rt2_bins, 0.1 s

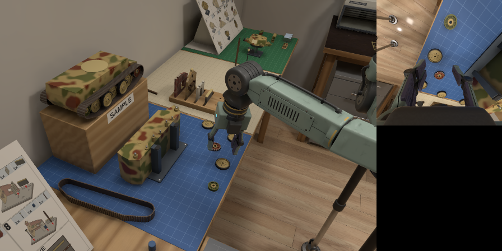R 630 155 78, 11 -10 -99, 95 31 7, 60. Base. Camera 589 814 667, 17 -76 -63, -97 -25 4

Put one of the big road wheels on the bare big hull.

0 125 128 118 134 135 124 127 128 128 128
